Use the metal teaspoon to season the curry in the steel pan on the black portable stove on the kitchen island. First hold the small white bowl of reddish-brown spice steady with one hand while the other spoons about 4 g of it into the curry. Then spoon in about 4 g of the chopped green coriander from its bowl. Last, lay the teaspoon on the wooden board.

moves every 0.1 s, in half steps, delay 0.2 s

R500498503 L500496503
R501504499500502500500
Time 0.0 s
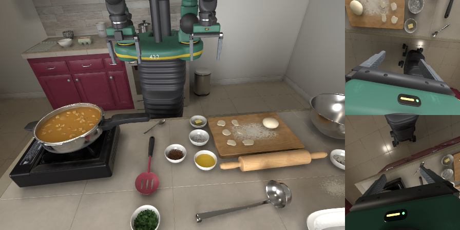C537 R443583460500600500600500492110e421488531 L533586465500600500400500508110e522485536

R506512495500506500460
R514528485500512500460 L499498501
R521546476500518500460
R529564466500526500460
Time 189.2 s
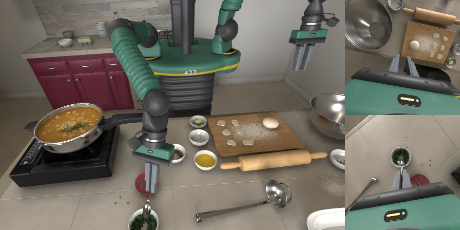C537 R478633329488593465406500533006e455540419 L627590436501599486400500494021e574485490

R509508492489536458500
R512510489487546447500
R511508488487544450500
R506508492491532460500
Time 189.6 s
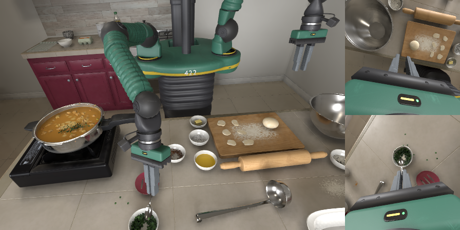C537 R480634327501592461417523551006e448542419 L627590436501599486400500494021e573485490

R503520497496518477500
R503532500
R501530501
R500522503499500501500
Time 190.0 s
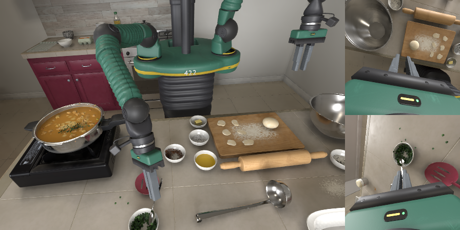C537 R481638325515588455438544565006e441544421 L627590436501599486400500494021e574485490

R490510504494502500500
R481504506490504498500
R476500506492504500500e487490506
R476502506493502501500
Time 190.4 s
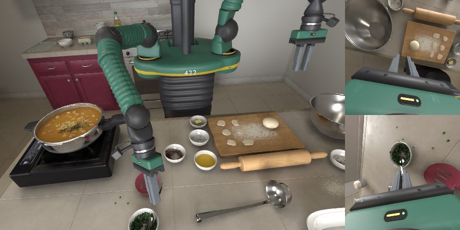C537 R480643325514586452439546564006e442546420 L627590436501599486400500494021e574485490

R477502504491500502500
R477502504490500504500
R479500503493500504500
R480498502
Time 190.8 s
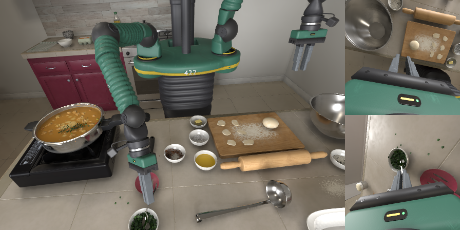C537 R475644326513583446439550562006e440543421 L627590436501599486400500494021e574485490

R486500502497496508500
R487500501495492515500
R491504502493486528500
R494506505490482539500e554486491
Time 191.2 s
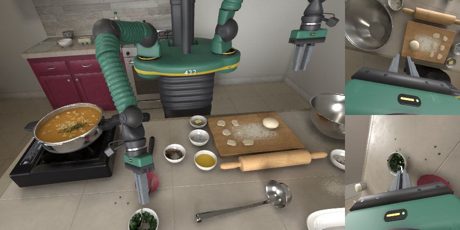C537 R471645326510582443435549558006e441540422 L627590436501599486400500494021e574485490

R498508507488480549500e549498491
R501508507484480554500e547510490
R504504507484482554500
R507500507483486550500
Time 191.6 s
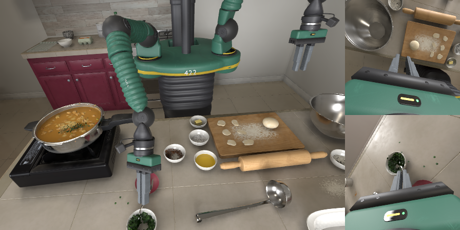C537 R470647326494578438416529545006e450538420 L627590436501599486400500494021e574485490

R503498503479492543500
R501494499477496534500
R507486499475498523500
R513482502474500513500
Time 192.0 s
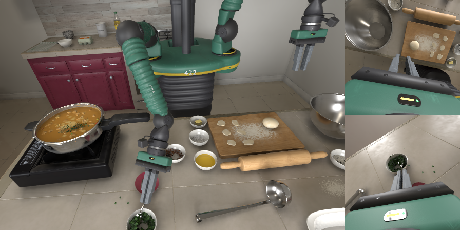C537 R471648327475563426406503535006e461542418 L627590436501599486400500494021e573485490

R515482502473500509500
R515482502474500510500
R510484502481500506500
R503486500491500502500
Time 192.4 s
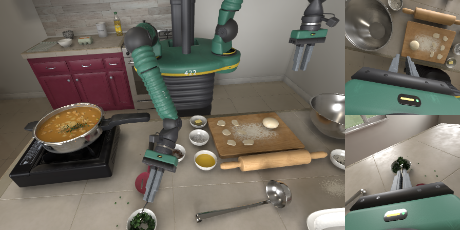C537 R474644327470545416406500534006e468547417 L627590436501599486400500494021e573485490

R499492501496500501500e494504500
hold
hold
hold
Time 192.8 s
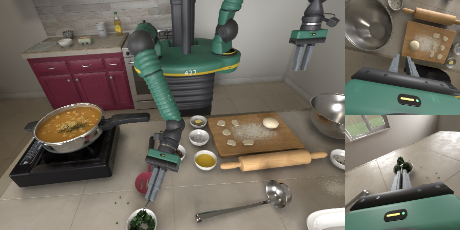C537 R476643327469538413406500534006e470549416 L627590436501599486400500494021e574485490

hold
R497496503
R494488508500504500500
R489476518500506500500
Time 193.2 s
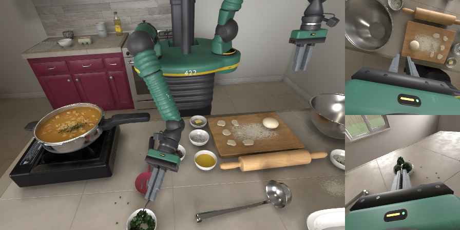C537 R476643327469538413406500534006e470550416 L627590436501599486400500494021e574485490

R484460528500512500500
R477446537500518500500
R474432545500522500500
R469424552500524500500e493436519
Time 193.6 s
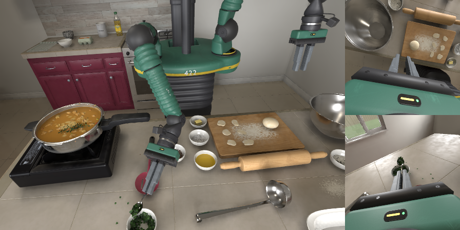C537 R473637331463538415408500540006e470545417 L627590436501599486400500494021e574485490

R465420553500526500500e490438522
R465420553500528500500e494438527
R465420553500528500500e497440530
R463420552500528500500e494444529
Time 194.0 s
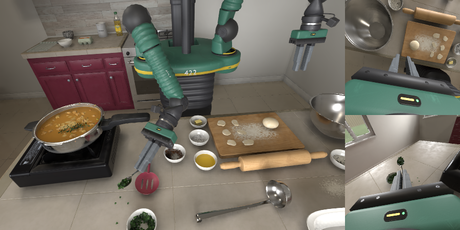C537 R468623340451538421415500553006e468531421 L627590436501599486400500494021e574485490

R460426555500528500500
R457438557501526501500
R453454561500526503500
R450468567499528501500
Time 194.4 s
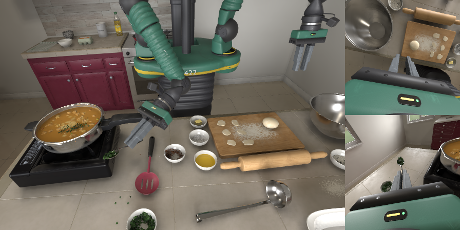C537 R459606353436539434429500570006e467518428 L627590436501599486400500494021e574485490

R445484571500528500500
R442494574500528500500e484488509
R440498573500528500500
R438500575500526500500
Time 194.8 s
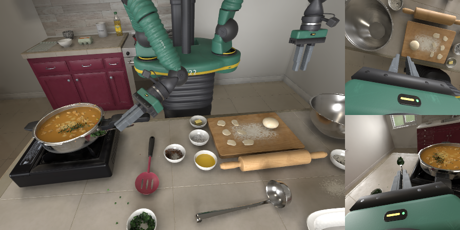C537 R450600365425538446441500581006e466511433 L627590436501599486400500494021e574485490

R438500575501526501500
R438498575503528500500
R440498571504526499500
R444498564510524499500e475490511
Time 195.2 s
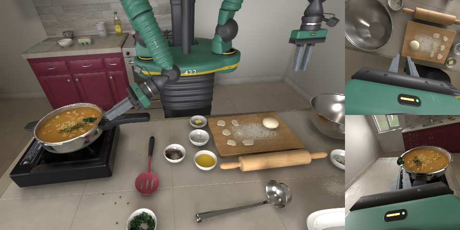C537 R436601383415538463460500591006e462509436 L627590436501599486400500494021e574485490

R455496552524518500500e474492510
R465494539537514499500
R480492523554508497500
R491492511568502495500
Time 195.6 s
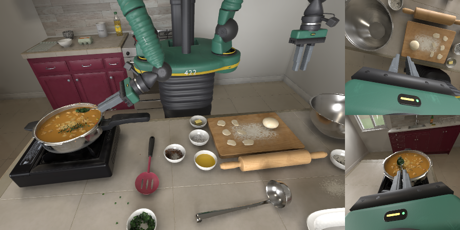C537 R426600395411542481474487596006e458506438 L627590436501599486400500494021e574485490

R497490503575498494500
R497488500575494494500e483528475
R496488498575490494500
R494488500577486493500
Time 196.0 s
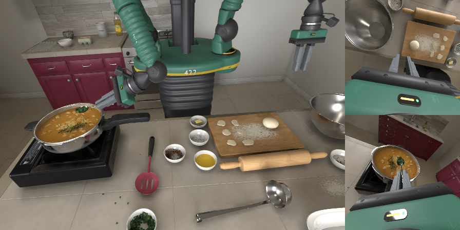C537 R424599397413548506474443578006e455507438 L627590436501599486400500494021e574485490

R494488500575482494500
R496486501573478494500
R497488500567480494500e514524482
R496490498557484494500e525518486
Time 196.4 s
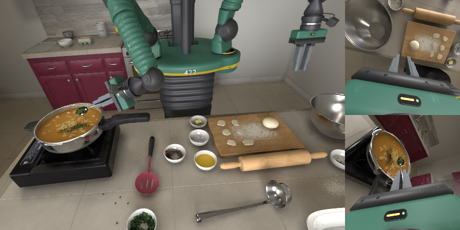C537 R423597396414544524464412532006e453514432 L627590436501599486400500494021e574485490

R496490498540488496500e527510489
R499494499524492497500e516506494
R499496501511494498500
hold
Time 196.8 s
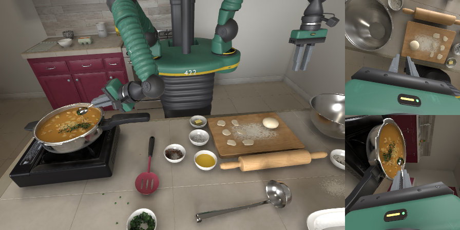C537 R423595395412538530459409494006e457518429 L627590436501599486400500494021e574485490

R497496503500500500500
hold
hold
hold
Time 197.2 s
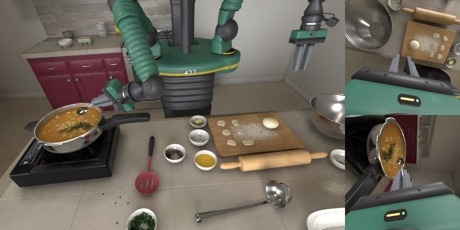C537 R422595395412537530458410490006e458518429 L627590436501599486400500494021e574485490

hold
R500498503
hold
R500498503
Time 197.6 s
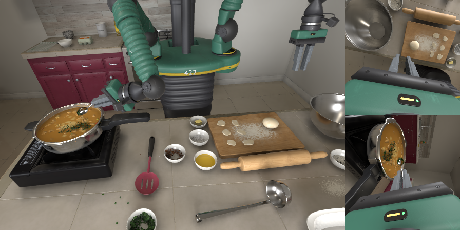C537 R423595395412537530459410490006e458518429 L627590436501599486400500494021e574485490

hold
hold
hold
hold
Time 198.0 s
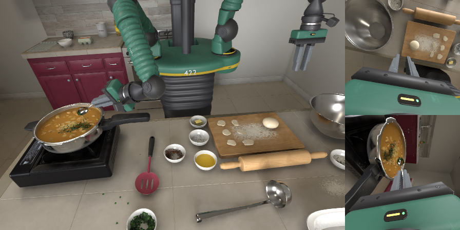C537 R423595395412537530458410490006e458518429 L627590436501599486400500494021e574485490

hold
hold
hold
hold
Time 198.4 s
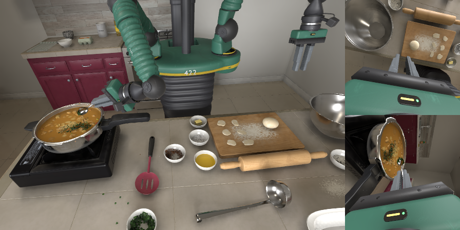C537 R423595395412537530458410490006e458518429 L627590436501599486400500494021e574485490

hold
hold
hold
hold
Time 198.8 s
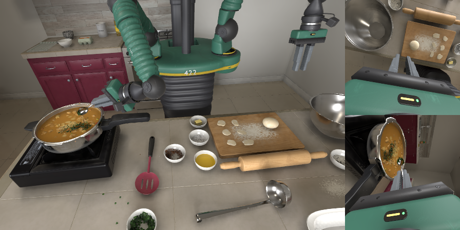C537 R423595395412537530458410490006e458518429 L627590436501599486400500494021e574485490

hold
hold
hold
R512494486495500494500
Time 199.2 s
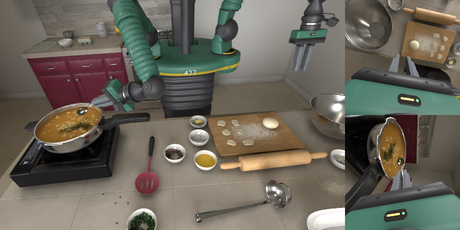C537 R423595395412537530458410490006e458518429 L627590436501599486400500494021e574485490

R526488469489500488500
R547484447484500479500
R560482429477500472500
R566484421473500467500
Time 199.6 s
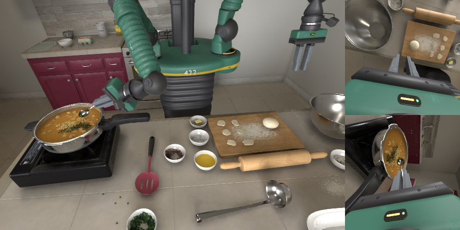C537 R427594390415544528453412495006e458517429 L627590436501599486400500494021e574485490

R565494420471498467500
R562514422471498467500
R559532425473500467500
R559544428472500466500
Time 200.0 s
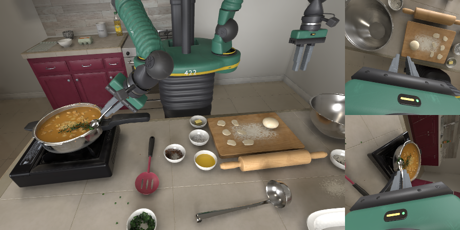C537 R441592373428567517434426511006e461517429 L627590436501599486400500494021e574485490

R558548426471498467500
R557550429471498467500e487526485
R557552429471500465500
R555556429471500465500
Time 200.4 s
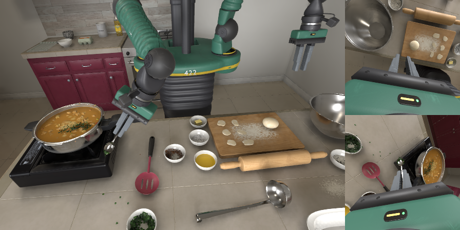C537 R454602357446584502418447523006e461522426 L627590436501599486400500494021e574485490

R555558429471500465500
R557558429471498465500
R556558431471498467500
R550564439475500472500
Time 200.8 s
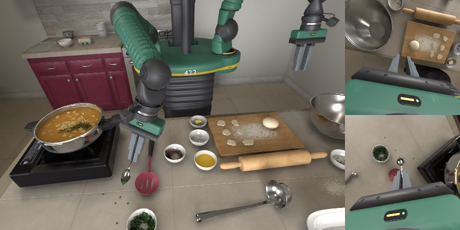C537 R467614341469594483409475532006e459529422 L627590436501599486400500494021e574485490

R539568454480500478500
R524558473487500485500
R509542489
R501522501
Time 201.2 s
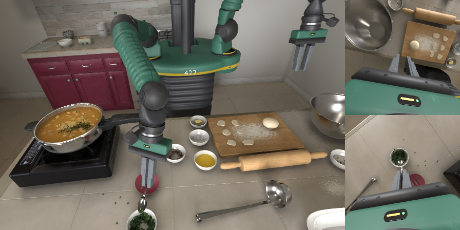C537 R477628329486594469406497534006e457537419 L627590436501599486400500494021e574485490

R498504504
hold
hold
hold
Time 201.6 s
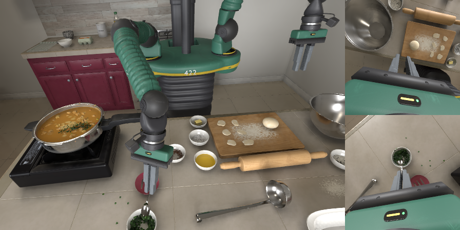C537 R477632328488594467406500534006e457540418 L627590436501599486400500494021e574485490

hold
R497498503500498500500
R491502502505486512500
R483506505510474526500
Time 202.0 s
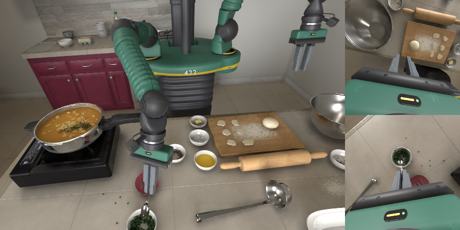C537 R477632328488594467406500534006e457540418 L627590436501599486400500494021e574485490

R474510504515460540500
R470512503517452549500
R473510503516456545500
R480510502512466535500
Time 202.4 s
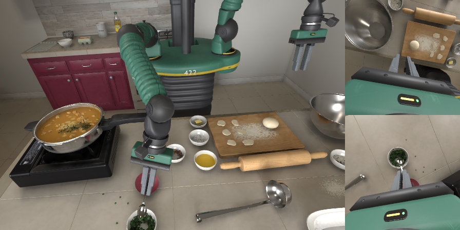C537 R473635328474592471403476510006e462544417 L627590436501599486400500494021e574485490

R487520504506482519500
R493532504
R498530504
R501520501
